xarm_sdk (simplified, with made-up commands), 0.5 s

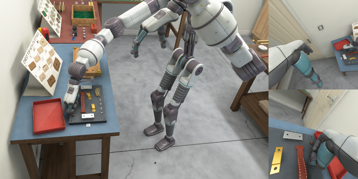R 877 64 823, 0 1 -100, 76 65 1, 2, tips 24 40 133, 27 70 136, 8 55 92. L 646 427 1415, 0 0 -100, -100 0 0, 119, tips 21 14 152, 30 -130 154, 6 -130 154. Base. Camera 1181 1108 1906, -45 -63 -64, -86 51 10
right.set_servo_cartesian([876.8, 64.3, 823.4, 179.7, -0.1, 130.3])
right.set_gripper_position(12)
right.move_thumb(24.0, 40.3, 133.1)
right.move_index(27.1, 70.2, 135.6)
right.move_middle(8.3, 54.6, 92.5)
left.set_servo_cartesian([645.7, 427.3, 1414.9, 179.8, -0.1, -90.1])
left.set_gripper_position(850)
left.move_thumb(21.4, 13.5, 151.9)
left.move_index(29.9, -129.6, 153.6)
left.move_middle(5.8, -130.1, 154.5)
base.move(0.0, 0.0, 0.0)

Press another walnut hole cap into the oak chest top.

right.set_servo_cartesian([877.1, 64.1, 831.9, 179.7, -0.1, 130.3])
right.set_gripper_position(0)
right.move_thumb(24.9, 45.3, 131.1)
right.move_index(28.1, 66.2, 133.6)
right.move_middle(8.4, 53.9, 85.5)
left.set_servo_cartesian([645.7, 427.5, 1415.3, 179.8, -0.1, -90.1])
base.move(0.1, 0.1, 0.0)
